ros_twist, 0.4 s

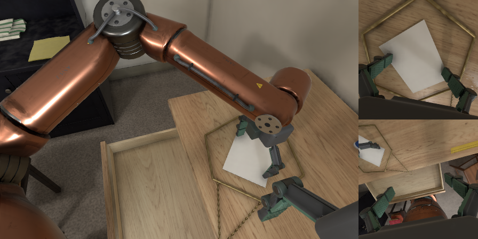R 584 -74 1042, 0 0 -100, 0 -100 0, 138. L 752 199 767, 1 0 -100, 7 -100 0, 138. Camera 457 -33 1333, 17 59 -79, 96 -29 -1

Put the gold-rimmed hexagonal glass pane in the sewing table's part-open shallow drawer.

right_twist: {linear: {x: 0.000, y: 0.000, z: 0.000}, angular: {x: 0.00, y: 0.00, z: 0.00}}
right_gripper: {position: 0.138}
left_twist: {linear: {x: -0.110, y: -0.023, z: 0.000}, angular: {x: 0.00, y: -0.01, z: 0.50}}
left_gripper: {position: 0.138}
